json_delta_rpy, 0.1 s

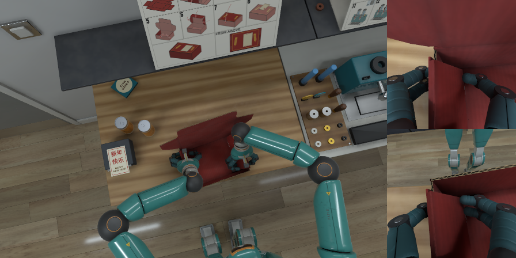R 455 -96 20, -52 -6 -85, -3 100 -5, 32, tips 0 -24 128, 12 22 130, -12 28 131. L 558 141 18, 53 7 -85, 3 -100 -6, 33, tips 0 27 131, 12 -24 129, -12 -22 129. Base. Camera 449 119 1193, 18 -3 -98, -20 -98 0

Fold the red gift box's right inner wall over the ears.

{"right": {"position": {"x": -0.1, "y": -1.5, "z": -0.2}, "grip": 0.13}, "left": {"position": {"x": -0.2, "y": 1.8, "z": -0.9}, "grip": 0.14}}
